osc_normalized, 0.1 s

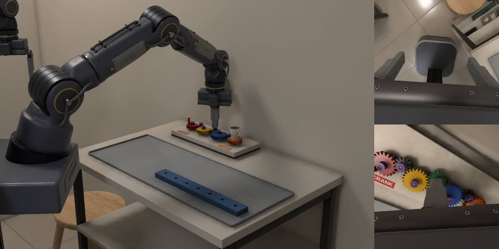R 444 -636 64, 1 0 -100, -26 -97 0, 0. L 444 30 243, 0 0 -100, 0 -100 0, 110. Base. Camera -1173 -499 615, 95 -2 -32, -3 -100 -1

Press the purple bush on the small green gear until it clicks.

[0.002, -0.004, 0.077, 0.000, 0.000, 0.000, 1.00, 0.004, -0.004, -0.002, 0.000, 0.000, 0.000, -1.00, 0.000, 0.000, 0.000]
